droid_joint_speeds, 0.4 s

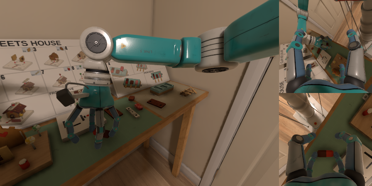R joints 59 32 -59 96 -97 87 -110, 394 -65 46, -23 25 -94, 97 0 -24, 69, tips 0 -41 123, 40 0 123, 0 42 123, -42 0 124. L joints 41 35 -10 113 -76 94 -128, 376 118 265, -20 -82 -54, -97 25 -4, 126, tips 0 73 123, 73 0 123, 0 -73 123, -73 0 123. Torso joints 438. Base. Camera 155 -48 263, 77 -48 -43, -53 -85 0

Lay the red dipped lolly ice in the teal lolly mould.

[-0.14, 0.42, 0.25, 0.35, -0.05, -0.13, 0.92, 0.47, 0.000, 0.000, 0.000, 0.000, 0.000, 0.000, 0.000, -0.004, 0.002, 0.005, 0.000, -0.001, 0.00, 0.00, 0.00, 0.00, 0.00, 0.00, 0.00, 0.00, 0.000, 0.000, 0.000, 0.000, 0.000, 0.000, 0.000, 0.000, 0.000, 0.000, 0.000, 0.000, 0.000, 0.000, 0.000, 0.000]
